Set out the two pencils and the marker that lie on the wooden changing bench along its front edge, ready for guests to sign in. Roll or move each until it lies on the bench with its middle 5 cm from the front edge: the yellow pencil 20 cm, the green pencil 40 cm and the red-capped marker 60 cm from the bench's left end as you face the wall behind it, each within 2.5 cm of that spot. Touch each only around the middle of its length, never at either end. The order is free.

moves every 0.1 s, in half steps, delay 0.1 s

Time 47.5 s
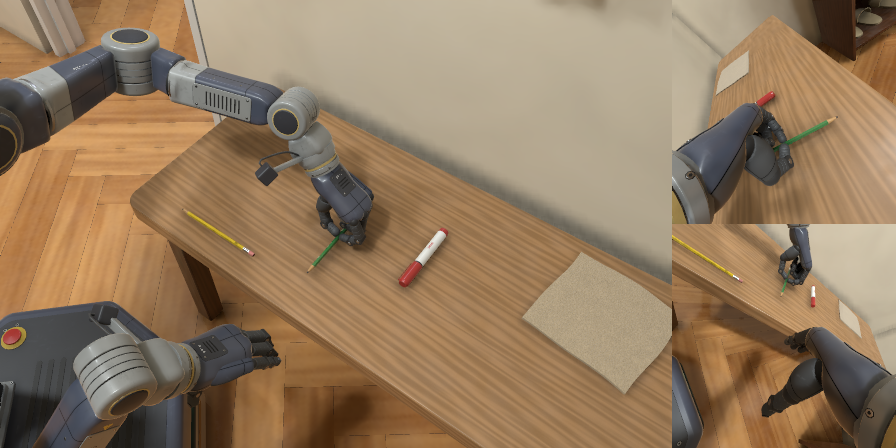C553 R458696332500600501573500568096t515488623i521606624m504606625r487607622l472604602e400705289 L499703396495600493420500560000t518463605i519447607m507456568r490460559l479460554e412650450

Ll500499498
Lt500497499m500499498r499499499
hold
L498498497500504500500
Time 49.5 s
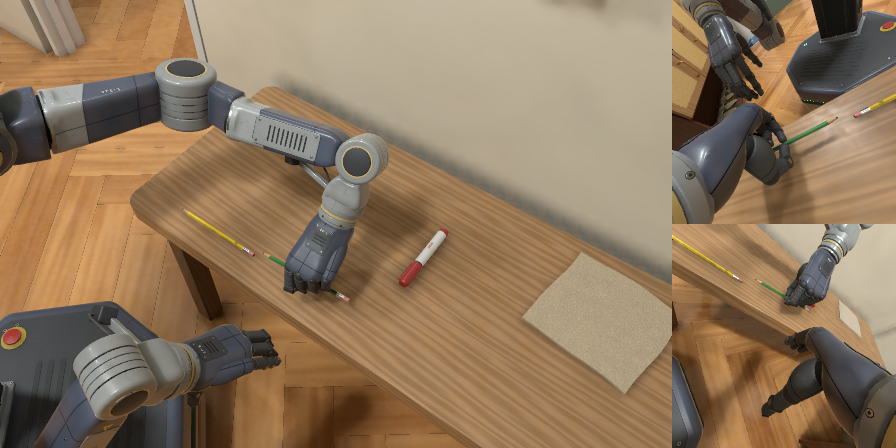C553 R458696332500600501573500568096t515488623i521606624m504606625r487607622l472604602e400705289 L484704372493600505558500581000t518463606i519446608m507455565r490458558l478459552e440649425

L498536497e499514493
L499524498
L499510498
hold
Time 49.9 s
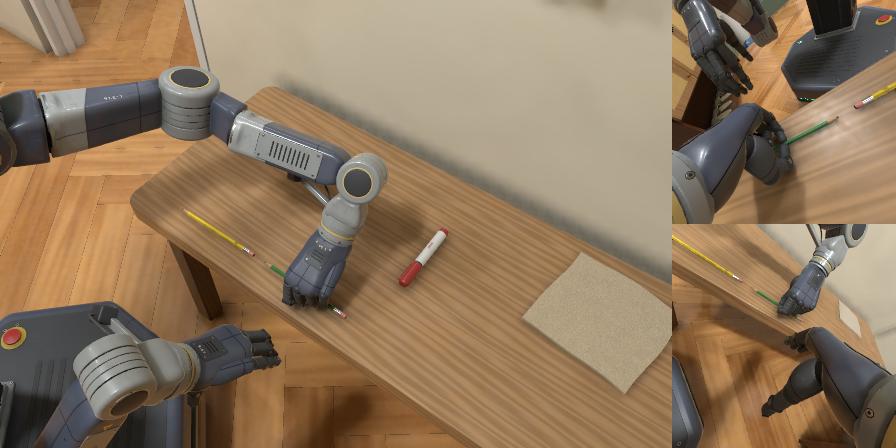C553 R458696332500600501573500568096t515488623i521606624m504606625r487607622l472604602e400705289 L484710372493600505558500581000t518463605i519447608m507456565r490458557l478459552e440651424

hold
L498502501t500499500i500502499
Lt500499500i500501500
Lt500502500i500498500
L499500498t500503501i500497500
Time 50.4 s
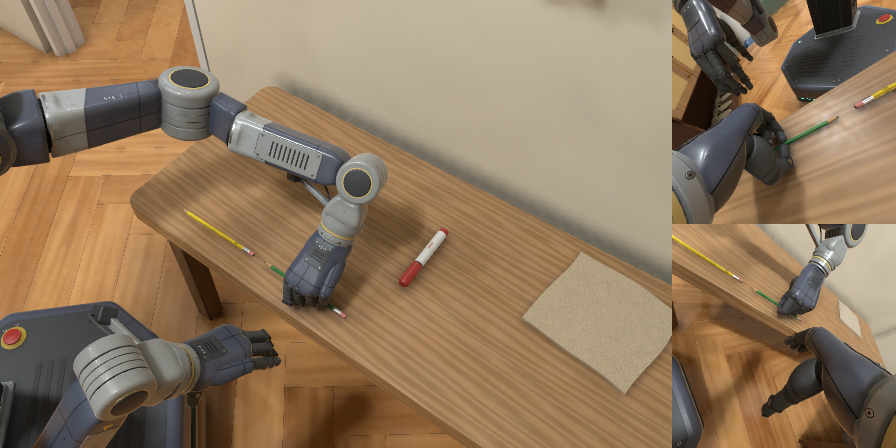C553 R458696332500600501573500568096t515488623i521606624m504606625r487607622l472604602e400705289 L484710372493600505558500581000t518463605i519447608m507456565r490458557l478459552e440651424

L499496498t500505501i500496500
L500488500t500509500i499490500m500501502r500500502l500500502
L501468502t499511501i498485500m500501505
L507450502502494499500m500501507r500502506l500502505
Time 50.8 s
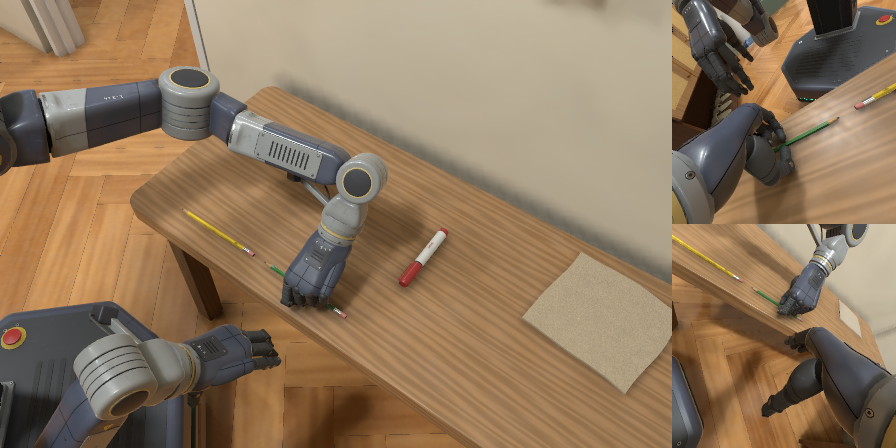C553 R458696332500600501573500568096t515488623i521606624m504606625r487607622l472604602e400705289 L484708372493600505558500581009t517471606i519439607m507456566r490458558l478459553e440650424

L526446507500472497500t500504500m500500506r500501504l500501503
L545454515499450496500m500500504r500500504l500500503e490480523
L559472519499438496500m499500503r500500502l501500502e492482522
L567490520502438496500r500500502e493494511
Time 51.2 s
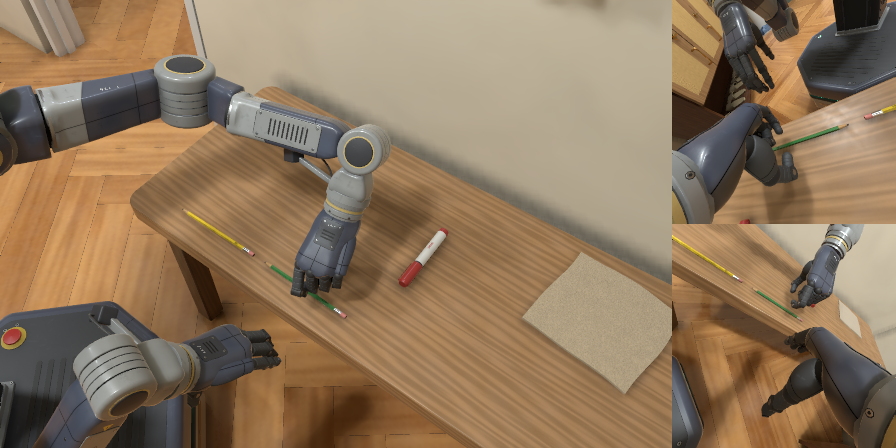C553 R458696332500600501573500568096t515488623i521606624m504606625r487607622l472604602e400705289 L491697374494600503535499594019t517477606i517429608m507457573r490459563l478460557e438645428

L571498522502438496500r500500502e498500504
L571498522501438494500r500500502l500500501e497500505
L573498524501438494500e498498504
L571498522501438494500r500501501e501496502
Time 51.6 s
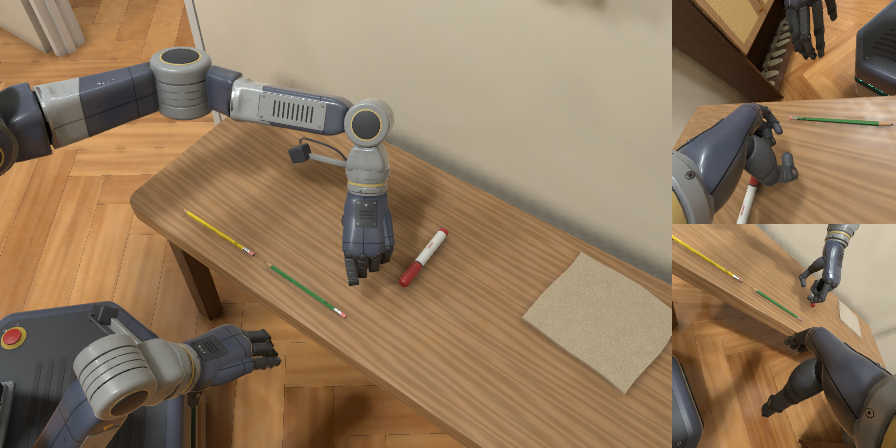C553 R458696332500600501573500568096t515488623i521606624m504606625r487607622l472604602e400705289 L507697379495600501487498599019t517477606i517429608m506457574r490459566l478460559e438645429

L570502521501438494500e500498500
L571504522501438494500e502496496
L570508521501440494500e505496491
L566512519501442494500e512496486
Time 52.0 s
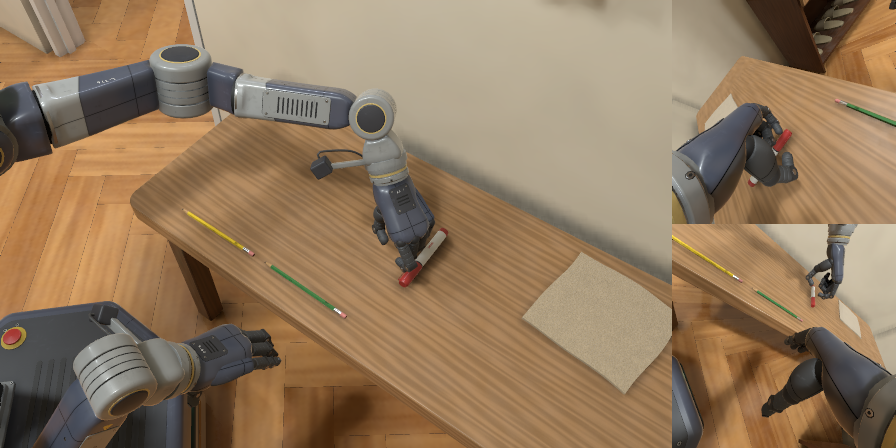C553 R458696332500600501573500568096t515488623i521606624m504606625r487607622l472604602e400705288 L524698384497600499443499582019t517477606i517429608m506457574r490460566l478460559e439644428

L554514516502456496500l501501501
L539514510502472496500
L519508505502486496500
L506502501
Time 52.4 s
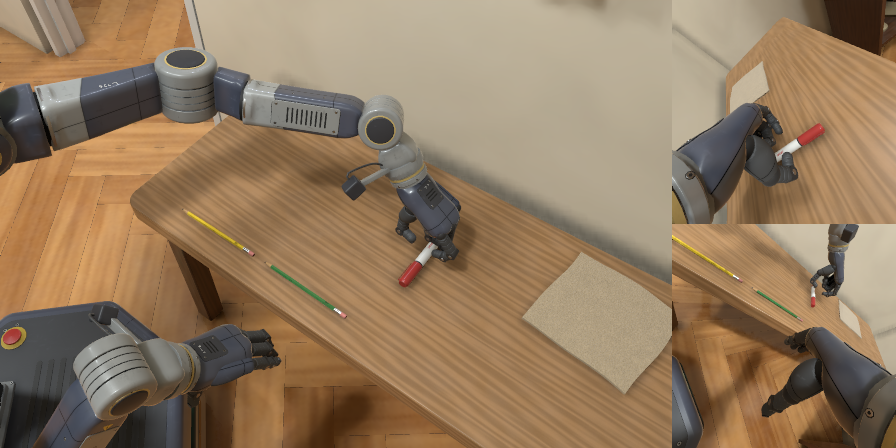C553 R458696332500600501573500568096t515488623i521606624m504606625r487607622l472604602e400705288 L535701387500600499421500562019t517477606i517429608m506457574r490460566l479461560e441644425

hold
hold
L497524500500498500500
L498548501
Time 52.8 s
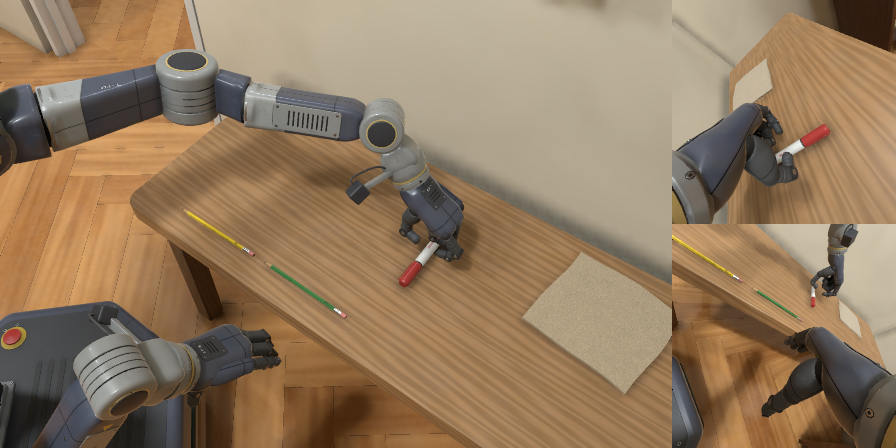C553 R458696332500600501573500568096t515488623i521606624m504606625r487607622l472604602e400705288 L535701387501600500421501561019t517477606i517429608m506457574r490460566l479461560e441645424

L498542501501500502500
L500522500
L499508498
hold
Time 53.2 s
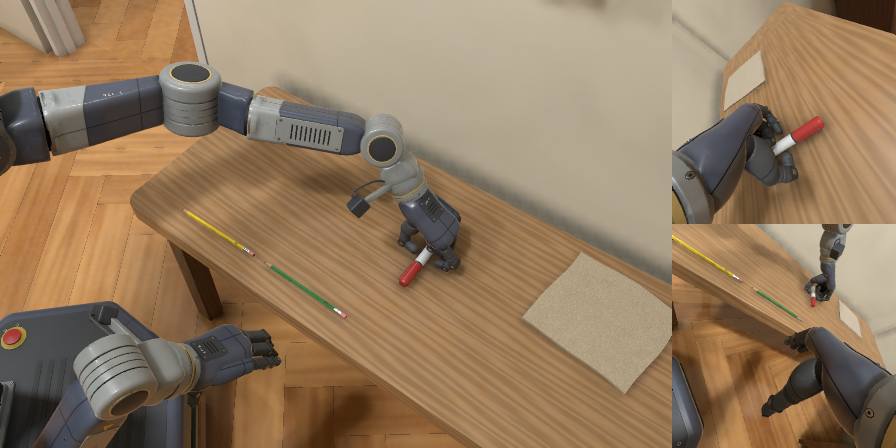C553 R458696332500600501573500568096t515488623i521606624m504606625r487607622l472604602e400705288 L535710388499600500420499561019t517477606i517429608m506457574r490460566l479461560e441648422

hold
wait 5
Lt500495500i500505500
hold
Li500505500
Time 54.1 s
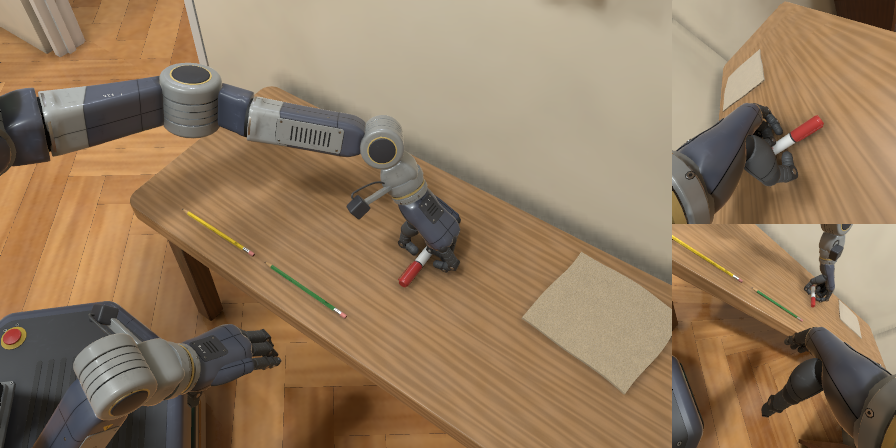C553 R458696332500600501573500568096t515488623i521606624m504606625r487607622l472604602e400705288 L535710388500600500420499561014t517473606i517432608m506457574r490460566l479461560e441648422

Li501505500
Li501505500
Lt500499500i500505500
Lt500497500i500505500
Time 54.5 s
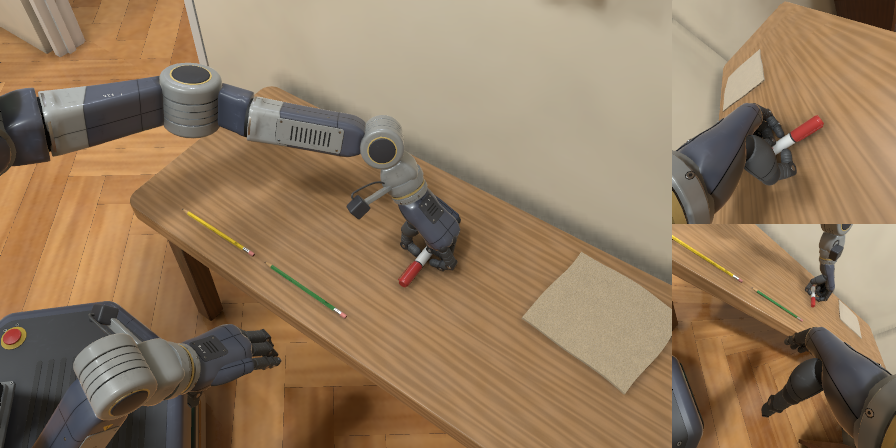C553 R458696332500600501573500568096t515488623i521606624m504606625r487607622l472604602e400705288 L535710388500600500420499561009t517471606i518438608m506457574r490460566l479461560e441648422

Lt500496500i500505500
L498498501t500496500i500505500
Lt501500500i500501499
Lt501498499i501503498m500499499r500500498l500499499
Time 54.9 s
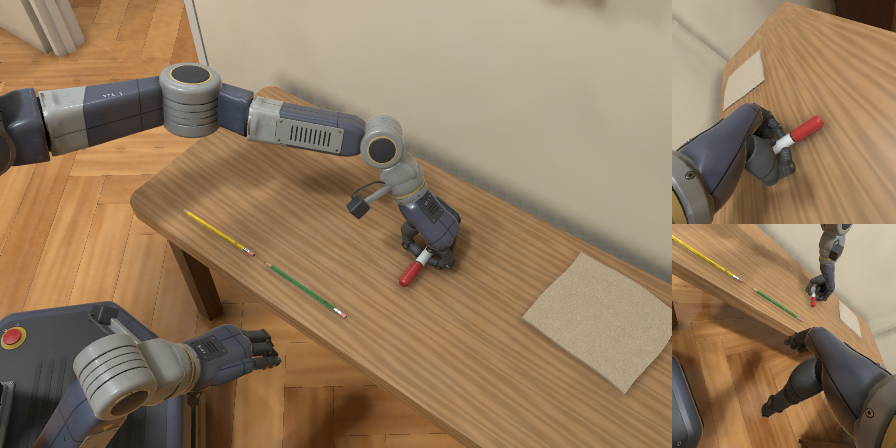C553 R458696332500600501573500568096t515488623i521606624m504606625r487607622l472604602e400705288 L535709388500600500420500561006t517469607i518440609m506457574r490460566l479461560e441648422

Lt501496497i501505496m501500497r500500497l500500497
L499494498t500495497i501506497l501500497
L499486498t500494498i501507497m500500497r500500497l501500497
L499480498m500500497r500500497l501499497
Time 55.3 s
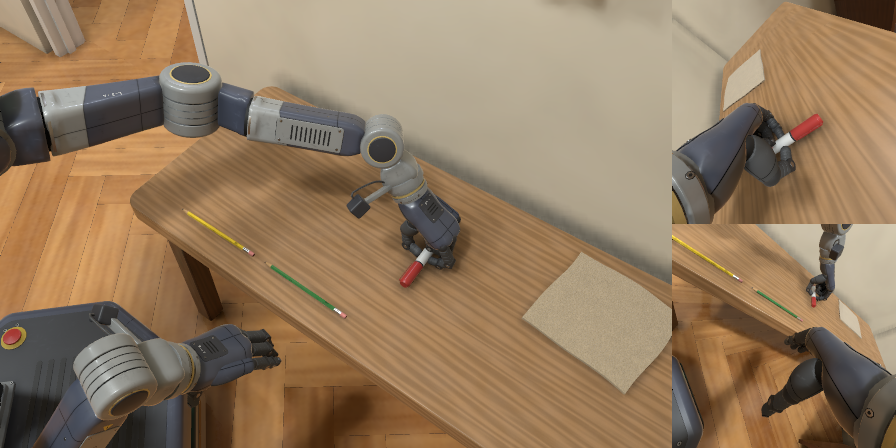C553 R458696332500600501573500568096t515488623i521606624m504606625r487607622l472604602e400705288 L535708388500600500421499561004t518468606i518441608m507457571r490460563l479461557e441648423

L499476498t500495498m500500497r500500497
L500472500m500500497r500500497l500500498
L500468500m500500497r500500497l500500498
L497472500e499484506
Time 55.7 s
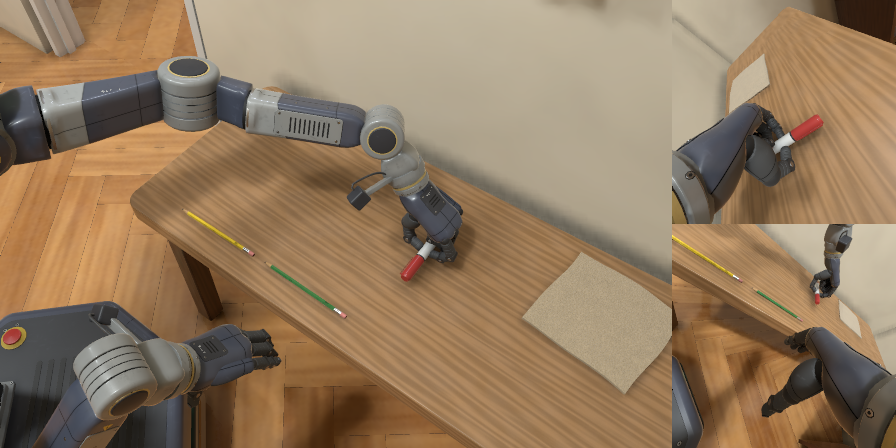C553 R458696332500600501573500568096t515488623i521606624m504606625r487607622l472604602e400705288 L535703388500600500420500561004t518467606i518441608m506457567r490460560l479460554e441645424

L497484500m500500497r500499498l500499498e498488504
Le502496499
hold
Lm500499498r500499499l500499499
L496494488500492500500
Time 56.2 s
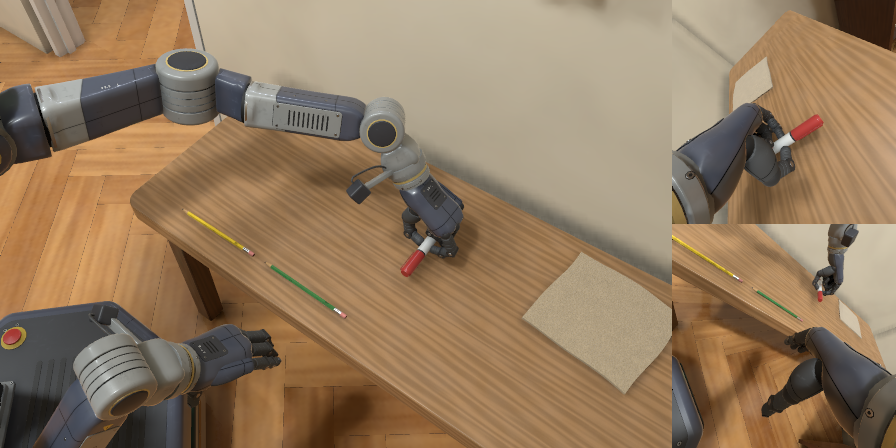C553 R458696332500600501573500568096t515488623i521606624m504606625r487607622l472604602e400705289 L535701388500600500420500561004t518467606i518441608m507457564r490460558l479459552e441643424

L492486468500476500500
L487484454500460500500m500499500r499499499
L483488450500450500500
L483490447500444500500
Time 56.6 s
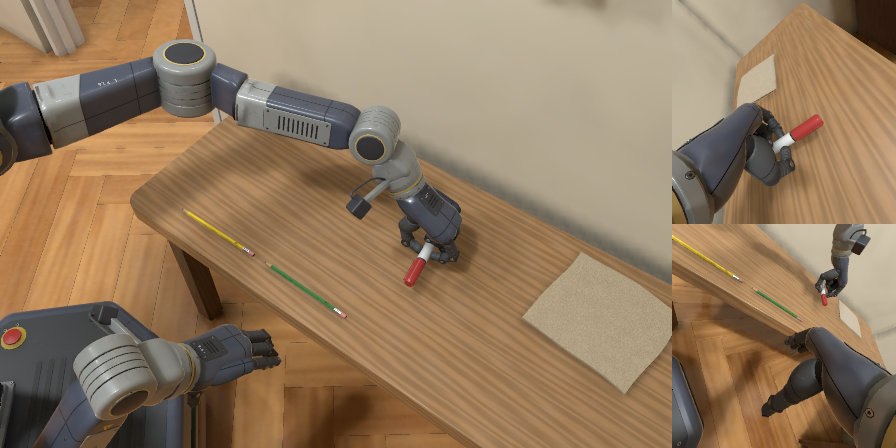C553 R458696332500600501573500568096t515488623i521606624m504606625r487607622l472604602e400705289 L533699381499600500409499542005t518467606i518441608m506455563r490458557l478459551e441638427

L484494444500440500500e520472471
L484496441500436500500
L484498441499434498500r500499499
L483498440500434497500
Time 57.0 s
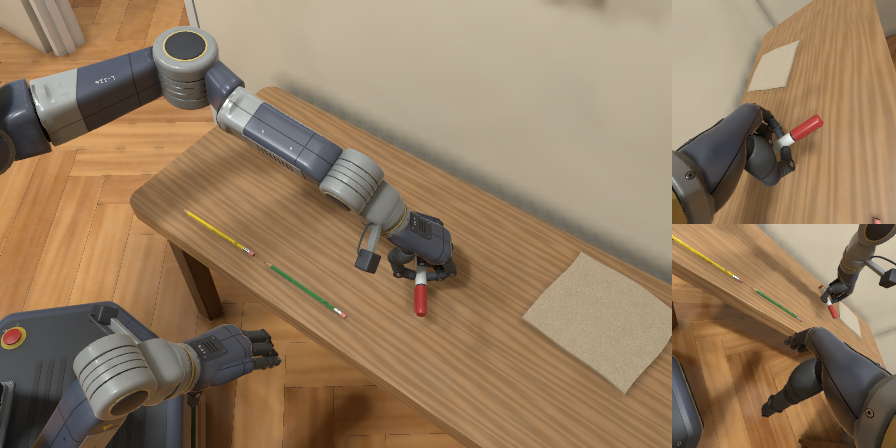C553 R458696332500600501573500568096t515488623i521606624m504606625r487607622l472604602e399704288 L530698368500600500400500496005t518467606i518441608m506455563r490458556l478458551e446632418

L484498438500434500500e533490413
L484498438500434500500
L483498440500434500500
L483504440500438500500
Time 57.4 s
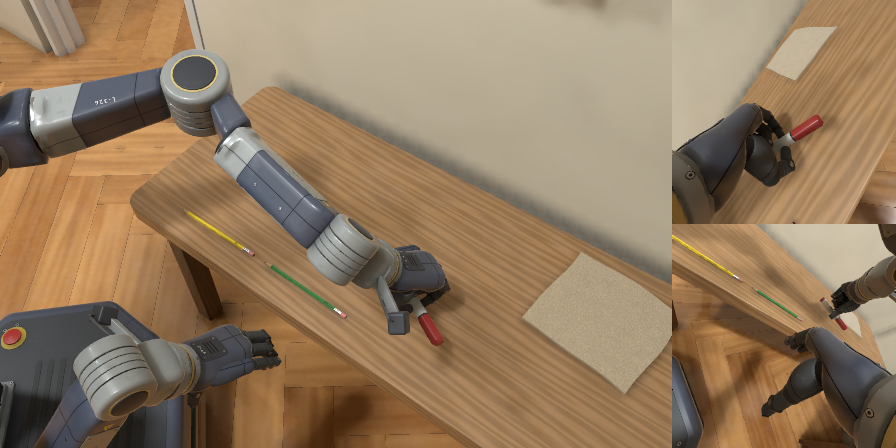C553 R458696332500600501573500568096t515488623i521606624m504606625r487607622l472604602e400705289 L526698355501600500414501449005t518467606i518441608m506455563r490457556l478458551e452632397

L482518442500446500500
L484532451500458500500
L490542472500478500500
L496544488e493520469
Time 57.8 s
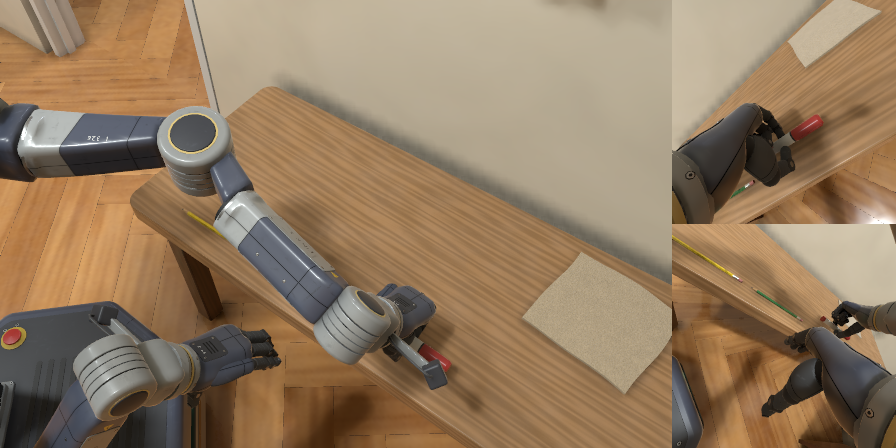C553 R458696332500600501573500568096t515488623i521606624m504606625r487607622l472604602e400705289 L523703343500600500438500421005t518467606i518441608m506455563r490457556l478458551e452638377

L498534497
L499520498
hold
hold
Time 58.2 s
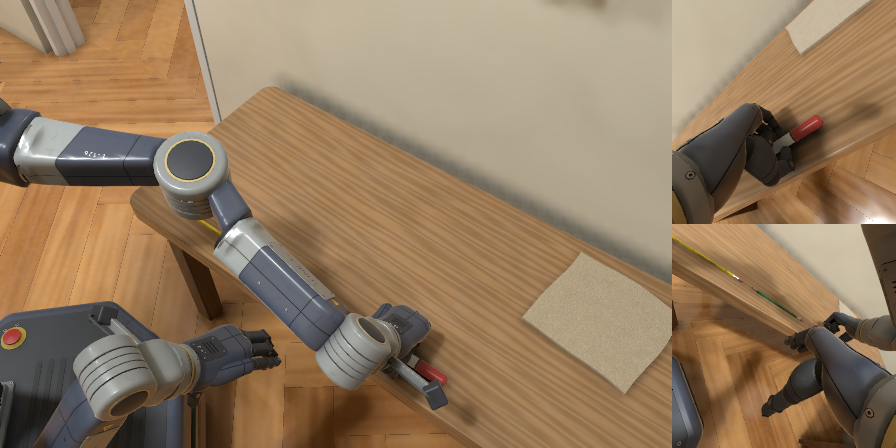C553 R458696332500600501573500568096t515488623i521606624m504606625r487607622l472604602e400705288 L523710342500600500439500421005t518467606i518441608m506455563r490457556l478458551e451640375

hold
L498500501t500497498i501505498
L498502501t500499500i500501500
L498500501t500501500i500499500
L498498501t500503501i500498500
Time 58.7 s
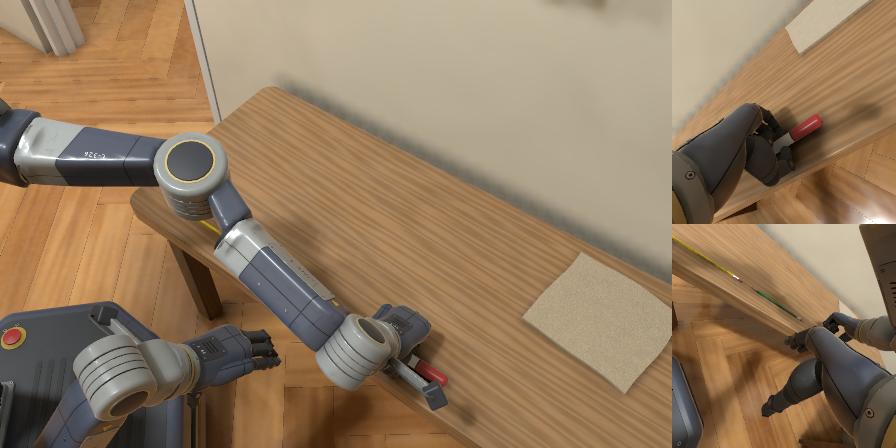C553 R458696332500600501573499568096t515488623i521606624m504606625r487607622l472604602e400705288 L523709342501600500439500421006t518468606i518440608m506455563r490457556l478458551e451640375

L498496501t500504500i500497500
L500488500t500506500i499494500m500500501r500500501l500500501
L500466500t499512500i498486499m500501505r500500503l500500503
L496440501t498510501i498486499m500500506r500501504l500501503
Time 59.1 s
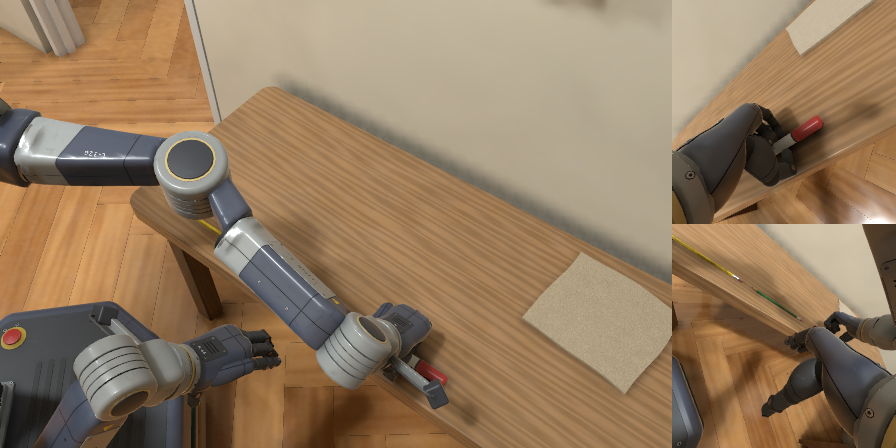C553 R458696332500600501573500568096t515488623i521606624m504606625r487607622l472604602e400705289 L523706342501600500439500421017t518475607i517432608m506455564r490458557l478458552e452638376

L485414504t498508501i499491500m500500506r500502507l501502505
Re502500499 L471402508t499503500m500500506r500501504e506442539
L444418516m500501505r500499503l500500502
L422444524r500500502l500500502
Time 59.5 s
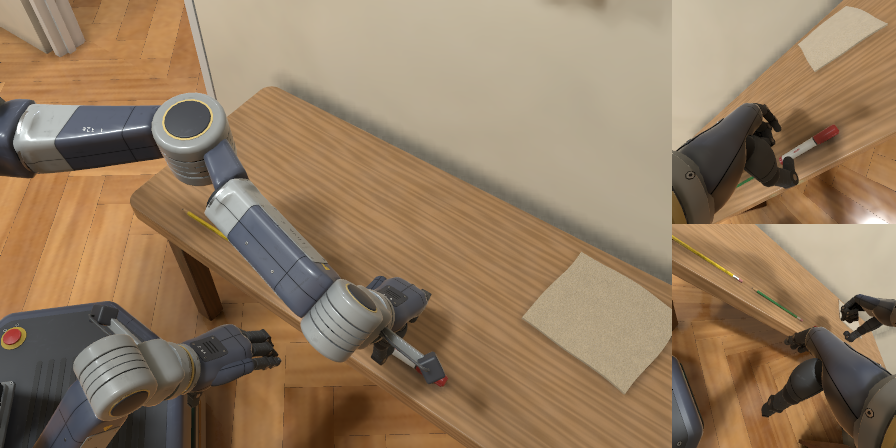C553 R458696332500600501573499568096t515488623i521606624m504606625r487607622l472604602e400705288 L516687344501600500439501421028t516483607i516423608m506456573r490459563l478460557e453627386

L425466524r500500502
L442478518
L466490509r500500501l501500501
Lr500501501e498490504
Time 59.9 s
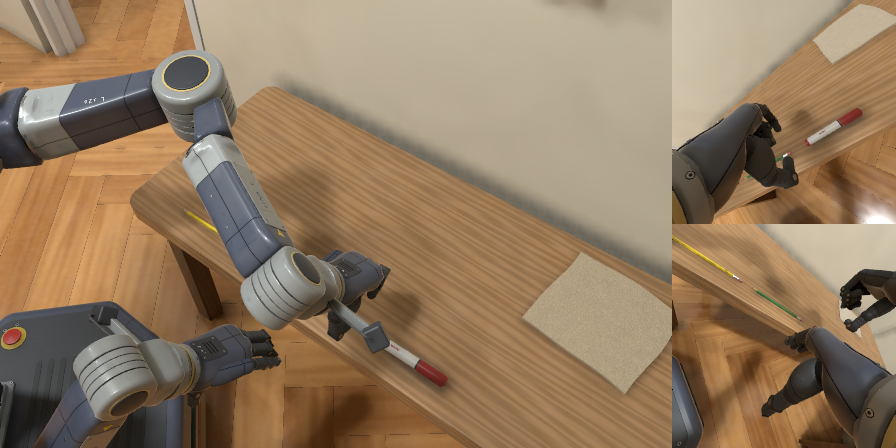C553 R458696332500600501573500568096t515488623i521606624m504606625r487607622l472604602e400705288 L504682348501600500439501421028t516483607i516423608m506456574r490459565l478460558e452624397

hold
Ll500501501
hold
hold
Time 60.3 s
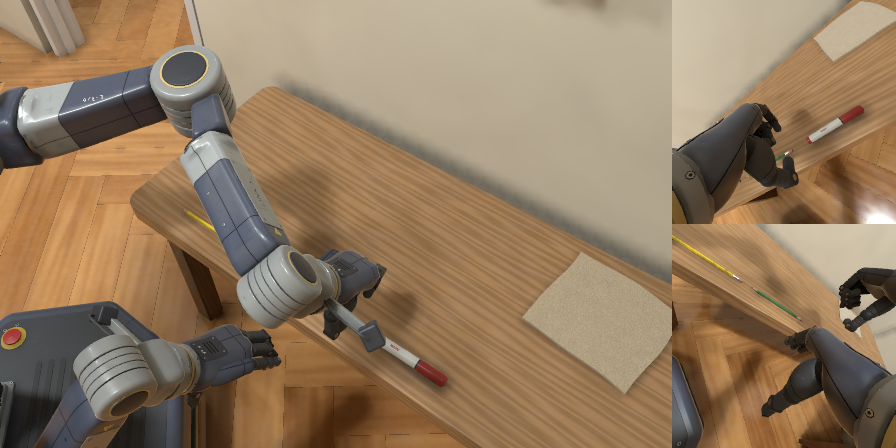C553 R458696332500600501573500568096t515488623i521606624m504606625r487607622l472604602e400705288 L503682348501600500439500421028t516483607i516423608m506456574r490460566l479461560e452623396

hold
hold
hold
hold
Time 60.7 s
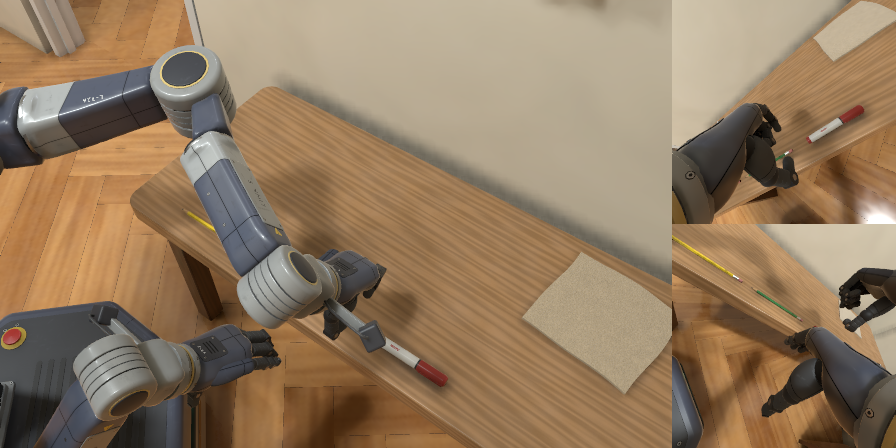C553 R458696332500600501573500568096t515488623i521606624m504606625r487607622l472604602e400705289 L503682348500600500439500421028t516483607i516423608m506456574r490460566l479461560e452623396

hold
hold
hold
hold
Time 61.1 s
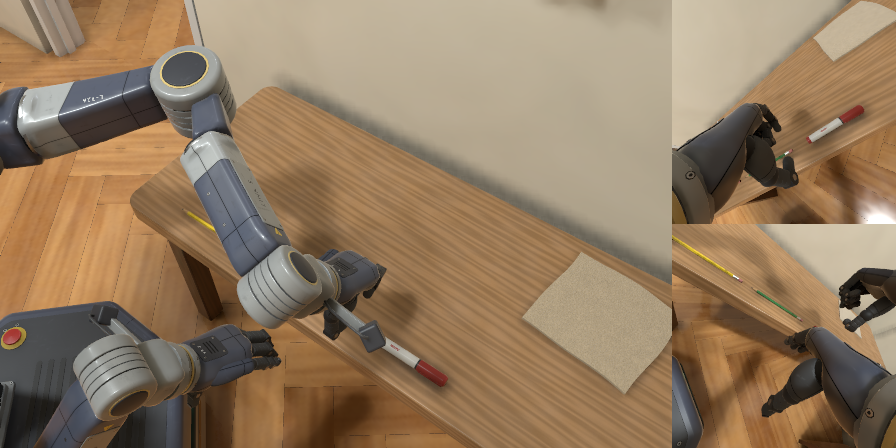C553 R458696332500600501573500568096t515488623i521606624m504606625r487607622l472604602e400705289 L503682348500600500439500421028t516483607i516423608m506456574r490460566l479461560e452623396

done
